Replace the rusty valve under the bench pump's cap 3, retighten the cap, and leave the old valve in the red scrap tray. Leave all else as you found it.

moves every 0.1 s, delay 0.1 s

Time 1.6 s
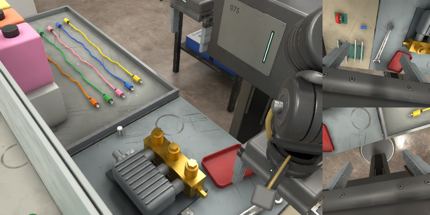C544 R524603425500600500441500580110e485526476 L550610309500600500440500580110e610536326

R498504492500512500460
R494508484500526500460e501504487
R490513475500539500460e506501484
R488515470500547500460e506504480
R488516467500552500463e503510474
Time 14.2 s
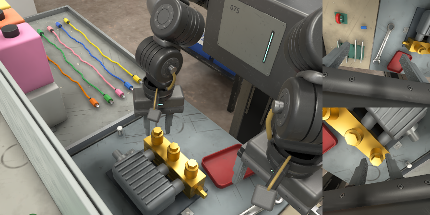C544 R505637372500600500400500496039e494554433 L550610309500600500440500580110e610536326

R500500500500561500500e497505499
R500500501500557500500e498503500
R500500501500538500500
R500500500
hold
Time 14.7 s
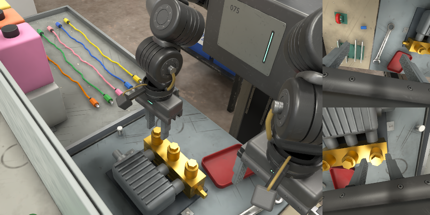C544 R505637372500600500431500572039e494555432 L550610309500600500440500580110e610536326

hold
hold
R500500500500500500461
hold
hold
hold
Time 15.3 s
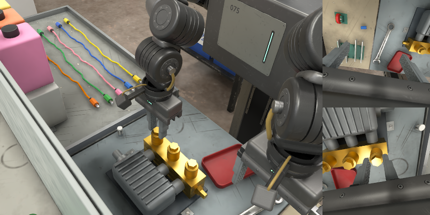C544 R505637372500600500431500573020e494556432 L550610309500600500440500580110e610536326

R501500500
hold
R501500500499488500500
R501500500500465500500
R501499500500447500500e507487503
R501499500500440500500
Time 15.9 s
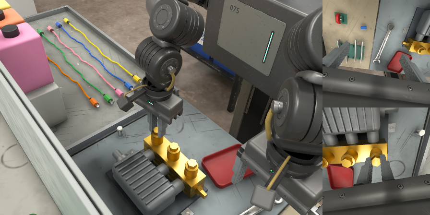C544 R505637372500600500419499558018e494555432 L550610309500600500440500580110e610536326

R501499500500440500500
R500499500500439499500e510485504
R500499500500439499500
R500499500500439500500
R500499500500440500500
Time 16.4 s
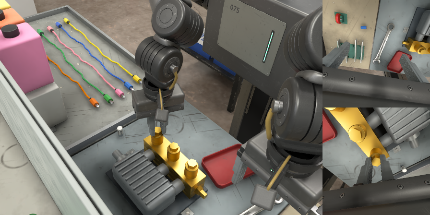C544 R505637372500600500409500458018e499548434 L550610309500600500440500580110e610536326

R500499500500439500500
R500499500500440500500e506495501
R500498500500440500500e503497501
R500498500500440500500e500500500
R500498500500439500500e499501499
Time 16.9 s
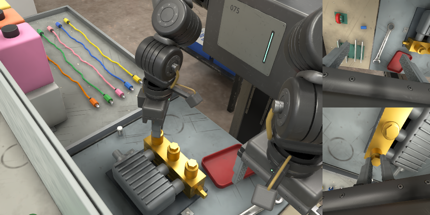C544 R505637372500600500490500401018e502544435 L550610309500600500440500580110e610536326

R500498500500439500500e499501499
R500498500500439500500e501500499
R500498499500440500500e502499499
R500498499500440500500e502499499
R500498499500440500500e502499499
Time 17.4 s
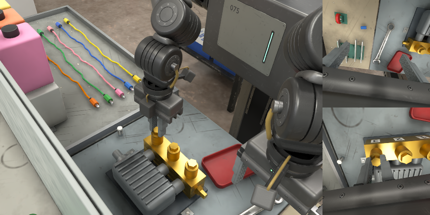C544 R505637372500600500581500442018e502544435 L550610309500600500440500580110e610536326

R500498499500440500500e502499500
R500497499500440500500e502498500
R500497499500439501500e502499500
R500497499500438500500e501499500
R500497499500439500500e500500500
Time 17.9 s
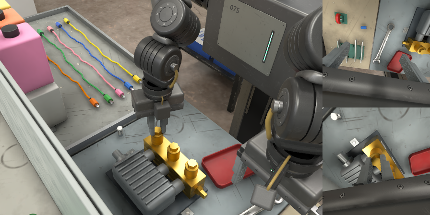C544 R505637373500600500591500541018e502544435 L550610309500600500440500580110e610536326

R501497499500440500500e501499500
R501497499500440500500e501499501
R501497499499439500500e502498501
R501497500499439500500
R501497500499439500500
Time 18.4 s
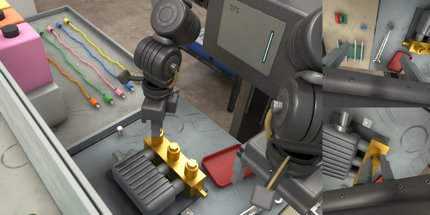C544 R505637372500600500510500599018e503544435 L550610309500600500440500580110e610536326

R501497500500439500500
R501497500500452500500
R501497500499474500500
hold
hold
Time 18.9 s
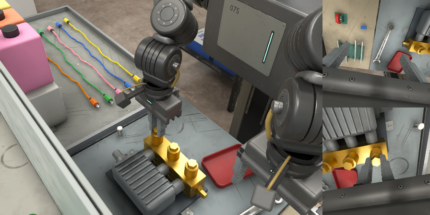C544 R505636372500600500432500573018e508540435 L550610309500600500440500580110e610536326

hold
R501497500500500500521
hold
hold
hold
hold
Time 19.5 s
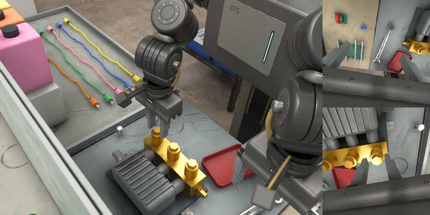C544 R505636372500600500431500572039e508540435 L550610309500600500440500580110e610536326

hold
R499500501500513500500
R500500501500535500500
R500500500500553500500
R500501500500559500500
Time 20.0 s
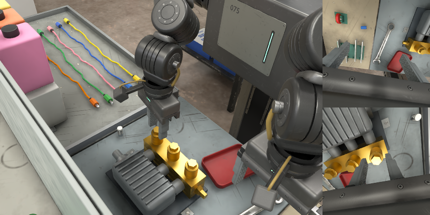C544 R505636372500600500455500590039e507540435 L550610309500600500440500580110e610536326

R500500500500560500500
R500500500500560500500
R500500500500561500500
R500500501500561500500
R500500501500561500500
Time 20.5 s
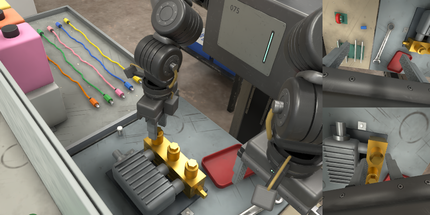C544 R505636372500600500555500583039e500546434 L550610309500600500440500580110e610536326

R500500500500561500500
R500501500500560500500
R500500500500560501500
R500500500500560501500e497506498
R500500500500560500500e501500499
